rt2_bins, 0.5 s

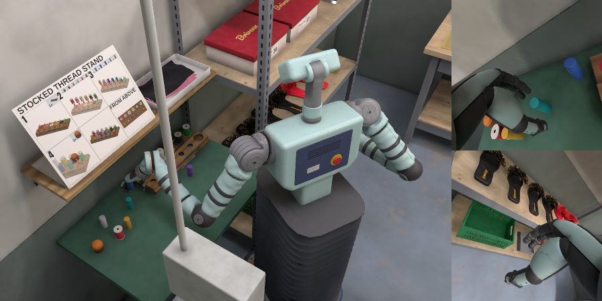R 223 -299 9, 0 0 -100, 100 1 0, 55, tips 13 5 105, 18 73 105, 3 73 106. L 338 596 106, 0 -1 -100, -42 -91 1, 50, tips 13 -8 105, 18 -71 106, 3 -71 105. Base. Camera -938 770 1544, 64 -30 -71, -44 -90 -2

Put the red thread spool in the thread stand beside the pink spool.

0 128 128 128 128 128 128 79 128 128 128 128 128 128 128 128 128 70 188 124 129 129 164 95 128 128 128 128 128 128 128 128 128 128 128 128
